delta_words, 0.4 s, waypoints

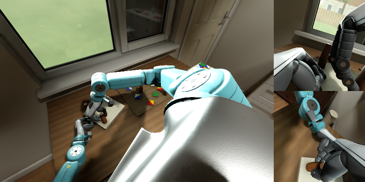R -186 518 299, 26 96 12, -87 29 -40, 19, tips 15 30 124, 21 63 124, 4 65 125. L -263 573 325, 37 46 81, 86 16 -48, 0, tips 21 -44 80, 19 -39 121, 6 -43 74. Base. Head -57 47. Camera 1383, 0 73 69, 100 0 0

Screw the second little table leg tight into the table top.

R left 2 down 2 away 1 cw 52 tipright 1 close 15t503517495i500493499m500495499 L left 1 down 10 near 4 tipnear 1t501499500i498498501m500500500 B500500500
